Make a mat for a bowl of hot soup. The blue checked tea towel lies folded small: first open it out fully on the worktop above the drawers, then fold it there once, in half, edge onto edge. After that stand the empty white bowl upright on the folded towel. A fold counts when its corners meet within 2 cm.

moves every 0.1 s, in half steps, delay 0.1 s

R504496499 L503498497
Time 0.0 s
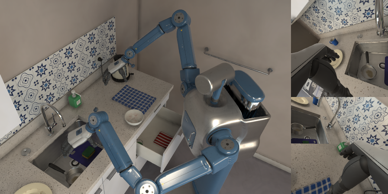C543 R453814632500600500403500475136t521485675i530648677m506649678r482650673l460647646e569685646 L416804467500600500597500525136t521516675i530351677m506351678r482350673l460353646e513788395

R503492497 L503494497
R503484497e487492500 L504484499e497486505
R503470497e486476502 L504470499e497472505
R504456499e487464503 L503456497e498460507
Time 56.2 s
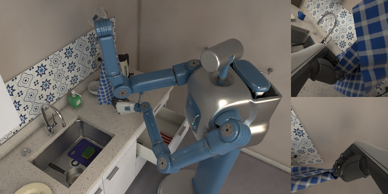C543 R446675593531561573427466559000t523553678i535570678m508567676r485561580l469559572e474750543 L457822595453525584587500549000t520442676i534432677m509429678r486440579l469440572e549823455

hold
hold
hold
hold
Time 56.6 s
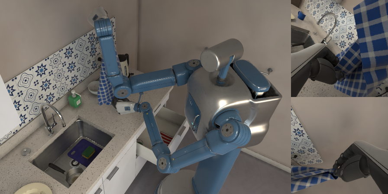C543 R446675593531561573427466559000t523553678i535570678m508567676r485561580l469559572e474750543 L457822595453525584587500549000t520442676i534432677m509429678r486439579l469440572e549823455

hold
hold
hold
hold
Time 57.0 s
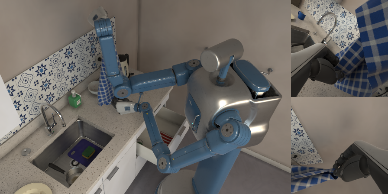C543 R446675593531561573427466559000t523553678i535570678m508567676r485561580l469559572e474750543 L457822595453525584587500549000t520442676i534432677m509429678r486439579l469440572e549823455

hold
hold
hold
hold
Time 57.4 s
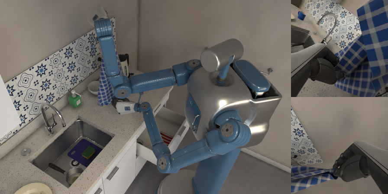C543 R446675593531561573427466559000t523553678i535570678m508567676r485561580l469559572e474750543 L457822595453525584587500549000t520442676i534432677m509429678r486439579l469440572e549823455

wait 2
R510496499497496500500 L502498499
R514494501493490501500 L500496500
R521492506489482502500 L498494501e484488503
R528492508484476503500 L498494501e476482500
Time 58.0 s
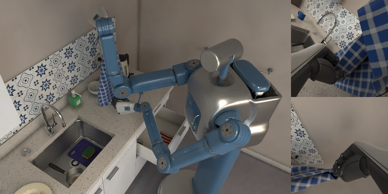C543 R447675594527563573424468556000t523553678i535570678m508567676r485561580l469559572e474748542 L456822595453525584587500549000t520442676i534432677m509429678r486439579l469440572e548822456

R532492509480472504500 L497494503e472478498
R532492509478470506500i491475488 L497492503e473478499
R530490511478470506500e504460465 L497492503
R532492512477472504500e502456477 L496494501
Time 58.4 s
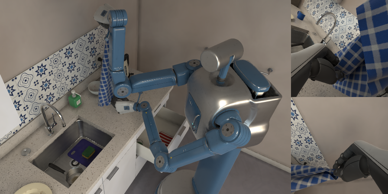C543 R451675596510574567414473543000t523553678i534570678m508567676r485561580l469559572e475740536 L455821596452525584587500549000t520442676i534432677m509429678r486439579l469440572e544819455

R532492512477472504500i491474487e505450469 L496494501
R532492515480470504500t507559468e510440454 L496492501
R532492512480470504500e518432442 L496492501
R532490509480472504500e523424444 L493490501498500501500
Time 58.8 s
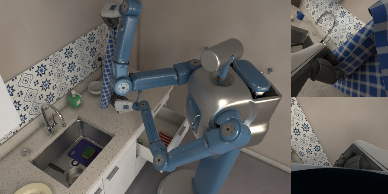C543 R456675599495584554407477528000t523553678i534570678m508567676r485561580l469559572e477727527 L453821597453525584587500549000t520442676i534432677m509429678r486439579l469440572e543818456

R533490508480474504500e525422447 L480484501493502504500
R536494505481476503500e529422451 L465484499487504506500
R539494503484478503500e532424454 L442472497481506511500
R543496500487482503500e536426459 L428466496473508515500
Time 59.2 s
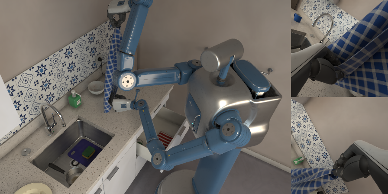C543 R462674600483591538403477512000t522554678i534570678m508567676r485561580l469559572e483708516 L447818598453529584588506547000t520442676i534432677m509429678r486439579l469440572e537812456

R544496499489484502500e538428459 L418460494469508516500
R546496498489484502500e541426468 L416458491468508517500
R546494498489482502500e542424475 L416458491468510517500
R545494500489482502500e542424482 L418458494468510517500
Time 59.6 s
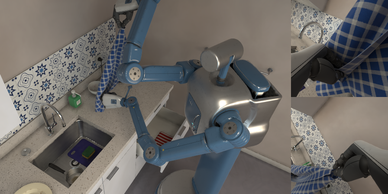C543 R471674599476594525403475500000t522554678i534570678m508567676r485561580l469559572e492691509 L427811597454543578589529536000t520442676i534432677m509428678r486439579l469440572e523796456

R546500510489486502500e534432494 L427456495469508516500
R548508525491492502500e524446506 L437456494469506516500
R549520548495500504500e502466527 L454454492473506515500
R548530567497506505500 L471454494478506514500
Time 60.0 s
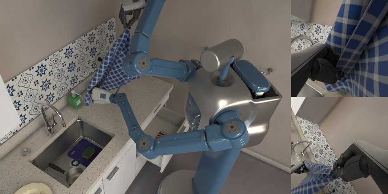C543 R479676603472595517404473495000t522554678i534570678m508567676r485561580l469559572e498677511 L413804596453552571586544524000t520441676i534432677m509428679r486439579l469440572e514780458

R548536580498508507500 L482454492478506514500
R550538586500510506500 L485454492476506512500
R550540586500510506500e467496578 L486452493478506511500
R552540585500510506500e467498584 L488452492479506513500
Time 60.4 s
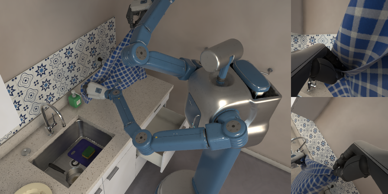C543 R488685621469593518405468501000t522554678i534570678m508567676r485561580l469559572e493673526 L408795594451559564583555512000t520441676i534432677m509428679r486439579l469440572e510769456

R552538585502512506500e471498586 L488452492479506513500t509448471
R552538585502512506500e481490582 L488452492478506511500
R550540586500512506500e511458562 L486452493479508510500
R550540586500512506500e542424543 L488454492481506511500
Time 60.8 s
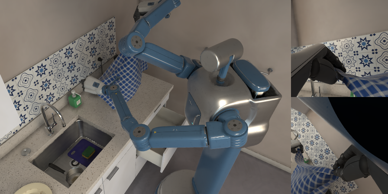C543 R499695642465591520408463509000t522554678i534570678m508567676r485561580l469559572e491666544 L404785593448565556577564497000t520441676i534432677m509428679r486439579l469440572e506757455

R547540581501512507500e542430543 L492452491481506511500e491456505
R540544579504512507500e517466559 L496454493481506511500e494468505
R521556577502516509500 L502460493484506509500
R503566574504518510500 L506464495485504507500
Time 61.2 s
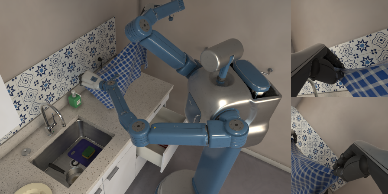C543 R506704658462590522411458516000t522554678i534570678m508567676r485561580l469559572e498656558 L403777591445568549572568486000t520441676i534432677m509428679r486439579l469440572e504748454

R492572570502520511500 L510466496488502508500
R489574567502520511500 L515466495490502506500
R489574567503520513500 L520464493490504506500e498480494
R492574567503522513500t507558469 L522462492490504506500e499492493
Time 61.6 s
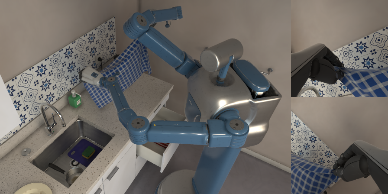C543 R503720675458586527417451528000t522554678i535570678m508567676r485561580l469559572e493661571 L404770591443569544568570479000t520440676i534432677m509428679r486439579l469440572e503742452

R492574567502522514500e481534551 L520464493490504506500e499488498
R489576567502520514500e485534553 L520466496488504505500
R486576570502520514500e485536553 L519464497488504505500
R486576570503522513500e485540550 L517468496491504505500
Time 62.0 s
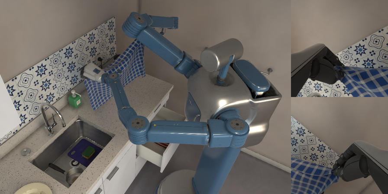C543 R500739692453582534429442541000t522554678i535570678m508567676r485561580l469559572e491667585 L409763589441570540564571470000t520440676i534432677m509428679r486439579l469440572e502737449

R487572564503520513500e475556545 L516466494491502505500
R489564557502518511500e476560542 L515470493491502505500
R491548545502514509500 L513474494493502504500
R495530528502510506500 L512482495494502502500
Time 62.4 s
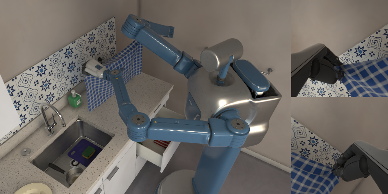C543 R497752704452578540438438548000t523555678i535570678m508567676r485561580l469559572e488676595 L411757589439570537561571465000t519440676i534432677m509428679r486439579l469440572e502730447

R499512511503506503500
L505494496
R503494497501502502500
hold
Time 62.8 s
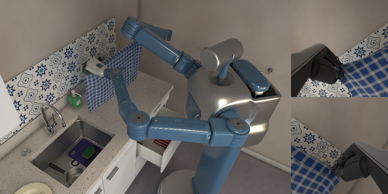C543 R496755707452577542441436550000t523555678i535570678m508567676r485561580l469559572e488677596 L411756589439571536560571464000t519440676i534432677m509428679r486439579l469440572e502729447

hold
hold
hold
hold
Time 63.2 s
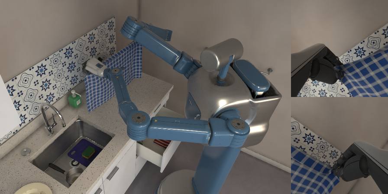C543 R496755707451577542442436550000t523555678i535570678m508567676r485561580l469559572e488677596 L411756589439571536561571464000t519440676i534432677m509428679r486439579l469440572e502729448

hold
hold
hold
hold
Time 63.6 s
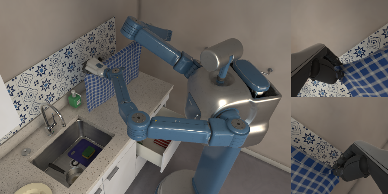C543 R496755707451577542442436550000t523555678i535570678m508567676r485561580l469559572e488677596 L411756589439571536561571464000t519440676i534432677m509428679r486439579l469440572e502729447

hold
hold
hold
hold
